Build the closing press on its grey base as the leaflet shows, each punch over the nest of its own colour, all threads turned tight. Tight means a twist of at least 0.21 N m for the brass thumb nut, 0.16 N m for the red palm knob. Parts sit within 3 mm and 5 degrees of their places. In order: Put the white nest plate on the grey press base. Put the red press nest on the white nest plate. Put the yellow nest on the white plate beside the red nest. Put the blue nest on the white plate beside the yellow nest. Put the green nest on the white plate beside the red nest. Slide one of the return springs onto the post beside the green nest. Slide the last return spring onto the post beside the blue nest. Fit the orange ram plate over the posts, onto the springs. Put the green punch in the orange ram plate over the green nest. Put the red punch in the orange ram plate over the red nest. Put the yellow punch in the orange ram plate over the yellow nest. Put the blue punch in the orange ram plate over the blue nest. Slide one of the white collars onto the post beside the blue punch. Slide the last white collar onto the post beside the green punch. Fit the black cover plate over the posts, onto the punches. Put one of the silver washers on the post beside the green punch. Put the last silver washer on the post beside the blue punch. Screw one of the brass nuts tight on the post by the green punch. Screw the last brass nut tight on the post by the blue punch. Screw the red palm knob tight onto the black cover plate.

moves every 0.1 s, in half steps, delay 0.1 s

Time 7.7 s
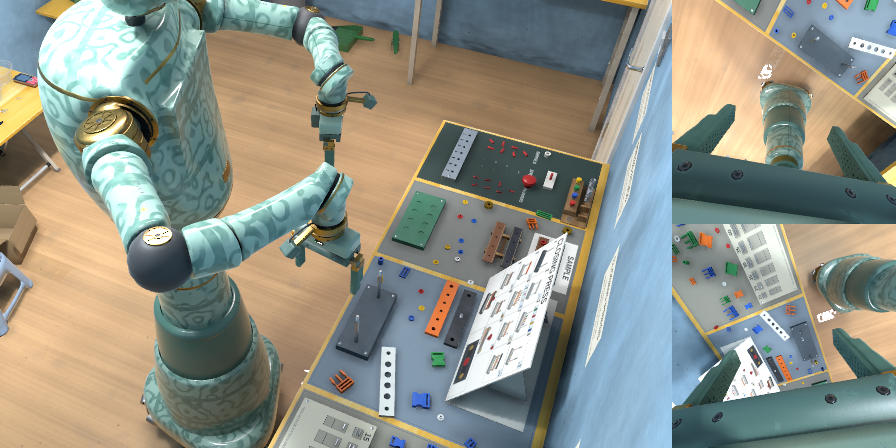C547 R494743446500600500415500553110e437679402 L494756547500600500493500400110e479713617

R498546499e501550498 L500546500e507522503
R500550500e501552498 L500550500e505526502
R500548500e501548498 L500546500e505526502
R499540502e501544498 L499540502e505526502
R497536501e501542498 L499536502e505526502
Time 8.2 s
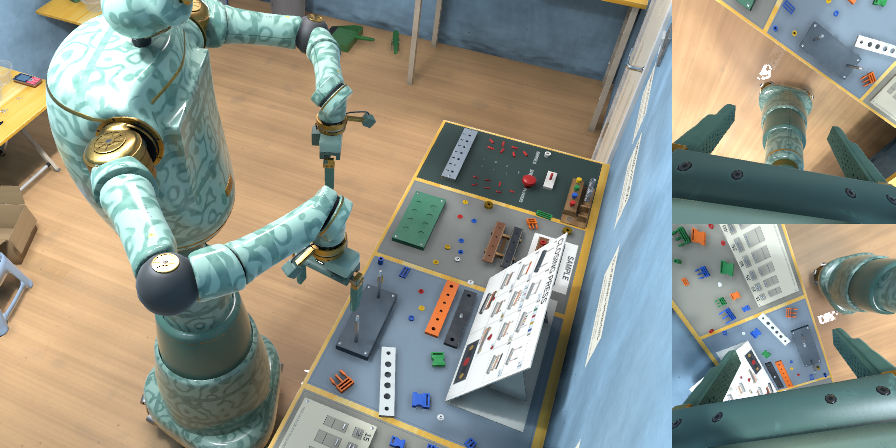C547 R494756446500600500415500553110e437692402 L494769547500600500493500400110e480719618

R498538499e501544498 L498538499e506528501
R500540500e501544498 L498538499e506530501
R500540500e501546498 L500540500e506532501
R500540500e501546498 L500540500e506532501
R497544501e501546498 L500542500e506532501
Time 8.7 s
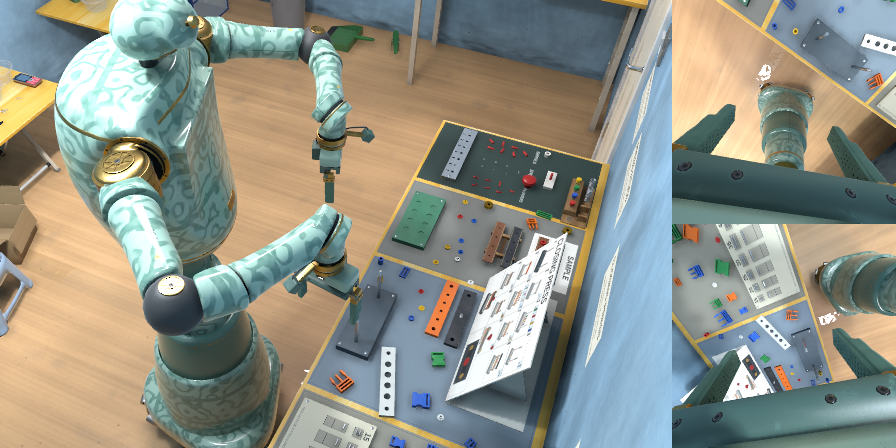C547 R494767446500600500415500553110e437704401 L494780547500600500493500400110e482727619

R499540502e501544498 L499540502e506530501
R500536500e501542498 L498538499e506530501
R498538499e501542498 L500536500e507530499
R498542499e503544499 L500542500e506532501
R500538500e503542499 L499538502e506532501
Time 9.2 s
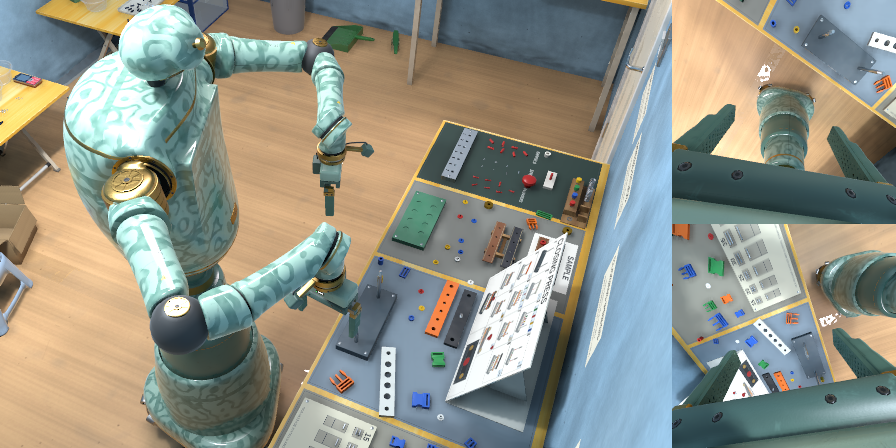C547 R494779446500600500415500553110e437717401 L494792547500600500493500400110e484736619

R499536502e503540499 L499534502e508530501
R499540502e503544497 L498540499e509534500
R500544500e503550497 L498546499e509536500
R500542500e503548497 L500542500e509534500
R498544499e503546497 L500542500e509536500
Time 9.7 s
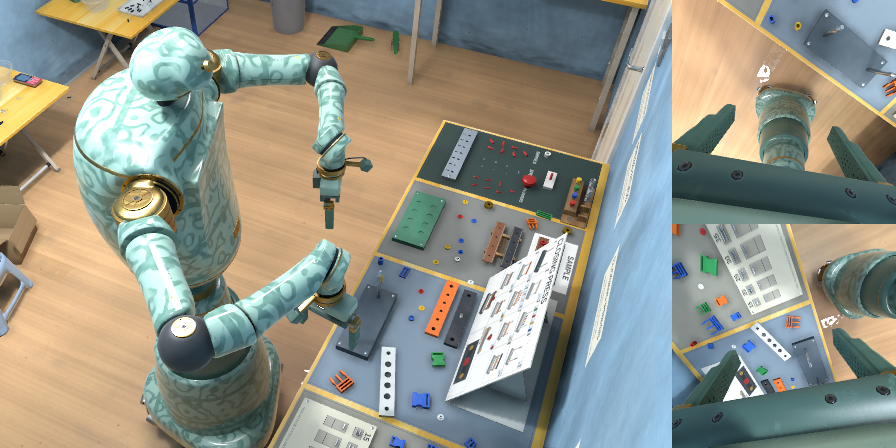C547 R494790446500600500415500553110e438729400 L494803547500600500493500400110e486745619

R500540500e503546497 L499542502e509536500
R500542500e503546497 L499542502e509536500
R498540499e503544497 L500540500499500502500e511534500
R500540500e503546497 L500540500e512534499
R499542502e505548498 L498542499e512536499
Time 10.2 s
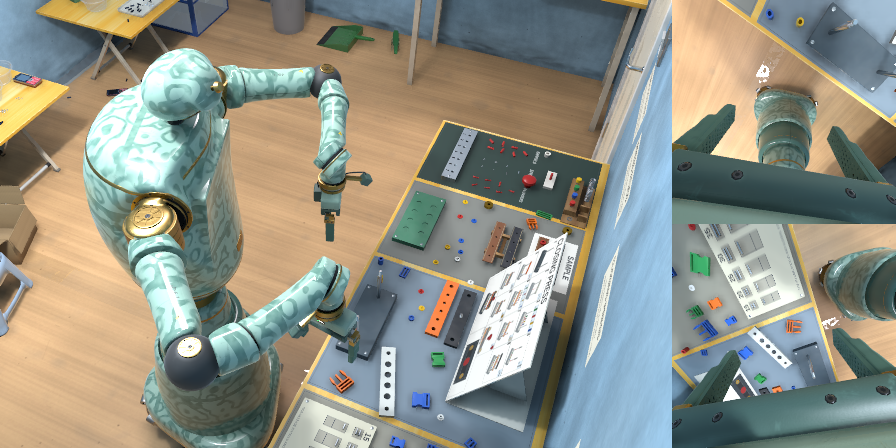C547 R494801446500600500415500553110e439742399 L494814547500600500493500400110e488755620

R499542502e503548497 L498542499e512536499
R498542499e503546497 L500542500e512534499
R498540499e503544497 L499540502e512534499
R500538500e503544497 L499538502e513532499
R500544500e506548496 L498542499e514536498
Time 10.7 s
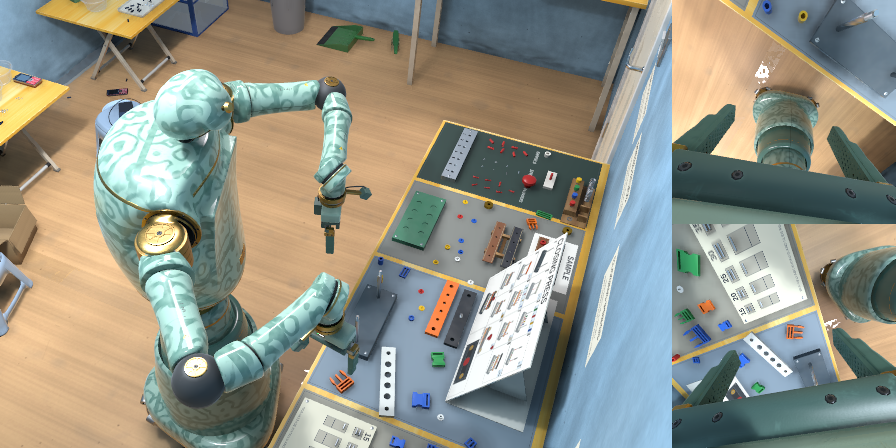C547 R494812446500600500415500553110e440754398 L494826547499600500493500400110e492765620

R500544500e506550496 L500542500e514536498
R498542499e504548495 L500542500e514534498
R497540501e504546495 L498542499e514532498
R499542502e506546496 L498542499e515532496
R500538500e506546496 L500538500e516530498
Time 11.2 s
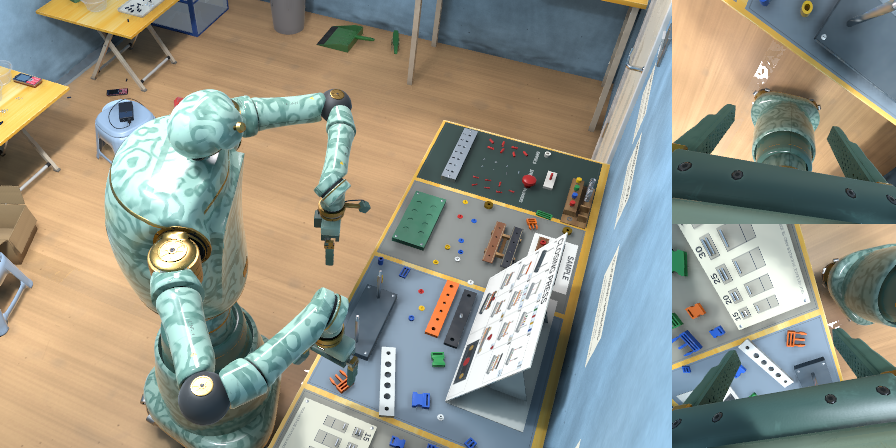C547 R494825446500600500415500553110e441768397 L494839547499600500493500400110e496774620

R500536500e504548495 L499536502e517528496
R498532499e504546495 L499530502e517526496
R497526501e503538497 L500524500e515518496
R497518501e503528497 L498520499e511510496
R498512499e501518498 L498514499501500498500e507502494
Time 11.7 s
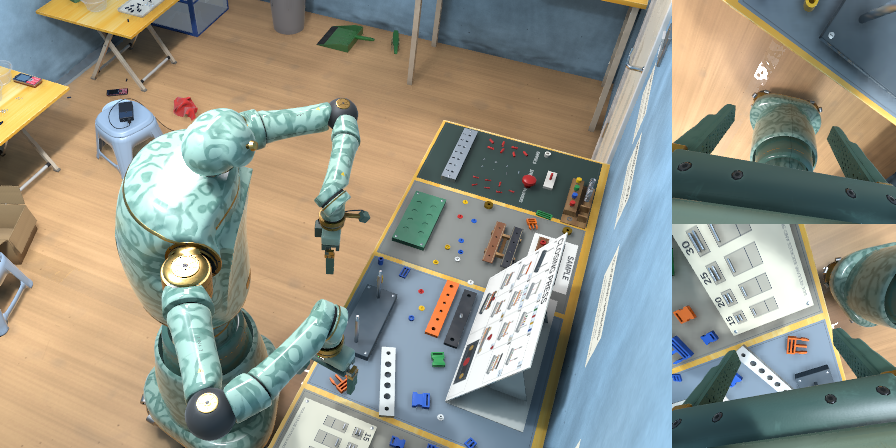C547 R494834446500600500415500553110e442780396 L494847547499600500493500400110e500781619

R498506499e500510500 Le503496497
hold
hold
hold
L497500523500496500500
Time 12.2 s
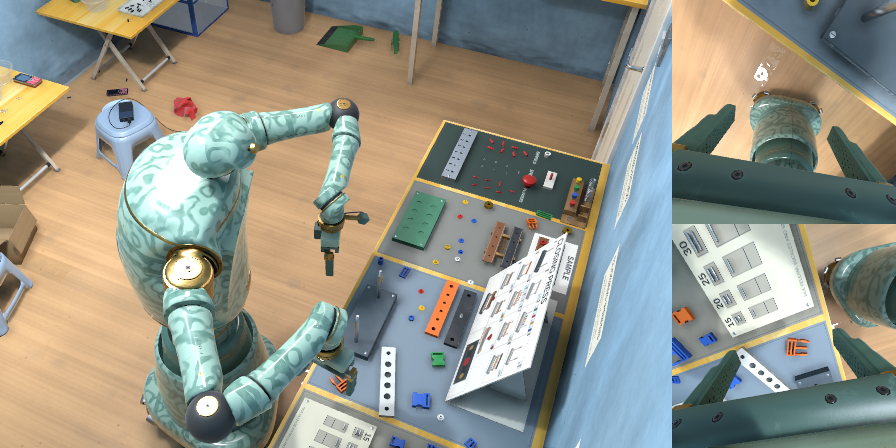C547 R494835446500600500415500553110e442782395 L494848547500600500493500400110e501781618

L496498549501492498500
L497498577500490496500
L496498594500486496500
L493498604500484496500
L492498608502484496500
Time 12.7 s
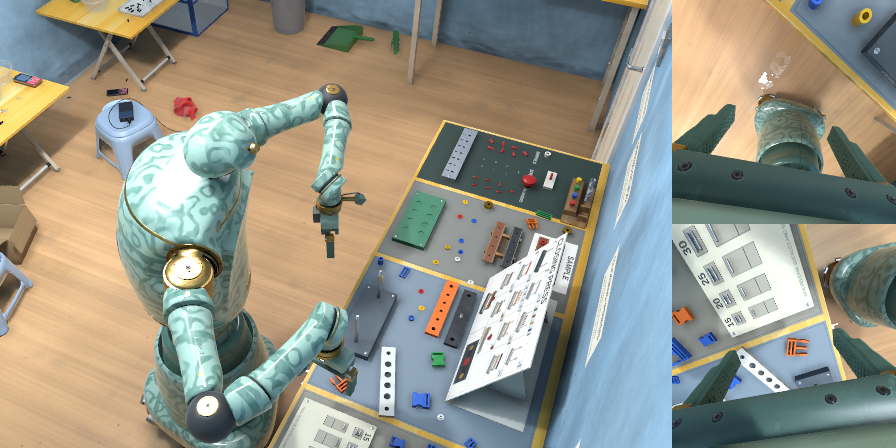C547 R494835446500600500415500553110e442782395 L494848563503600500501500400110e493780634

L494498609502484496500
L495498609502486495500
L495498611502484495500
L494498609502484496500
L494498609502484496500
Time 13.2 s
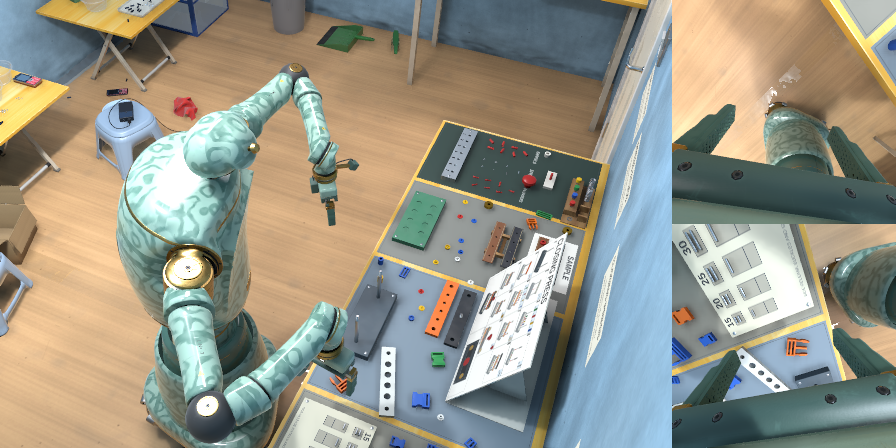C547 R494835446500600500415500553110e442782395 L492847592507600501516499401110e465781660

R500500500 L495498611502484495500
L495498611504484495500
L494498613504484495500
L495498611502484495500
L494498609502484495500e411510498
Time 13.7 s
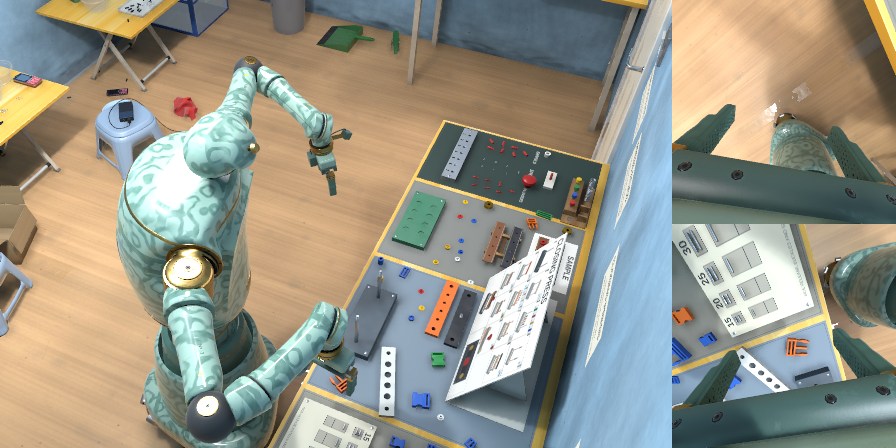C547 R494835446500600500415500553110e442782395 L491847622511599503530499405110e431782669

L493498610504484495500e424512493
L495498611503484497500e433510492
L494500609503484497500e447508492
L495500609504484495500e460510491
L495498609504484495500e468508493
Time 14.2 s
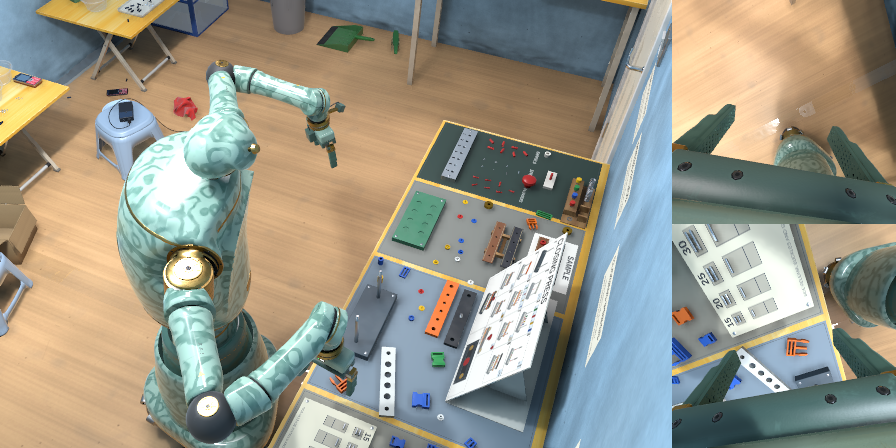C547 R494835446500600500415500553110e442783395 L489847655515599507546500411110e411784667

L493498610504484495500e476506494
L495500609504484495500e486506496
L494500609504484495500e498504499
L495500609504484495500e502506501
L495502609504484495500e510504502
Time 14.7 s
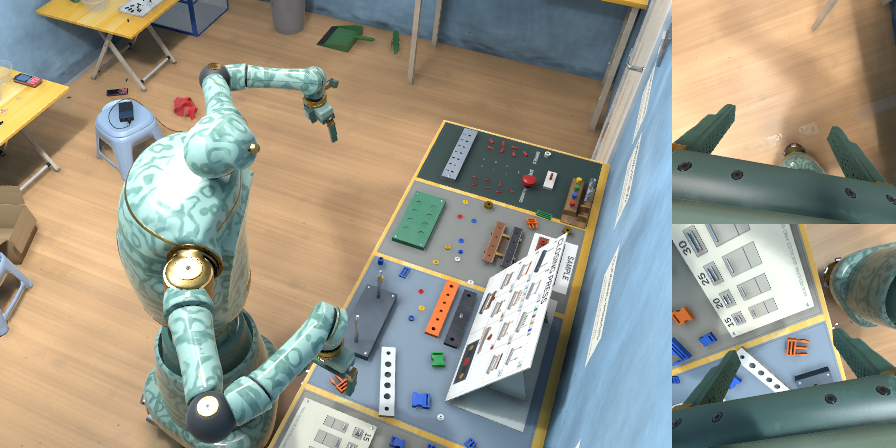C547 R494835446500600500415500553110e442783395 L487847682517598512557500418110e406786666

L496504603504484495500e522506505
L496504592503486497500e522506505
L498504569503490497500
L500506546505494498500
L502504521
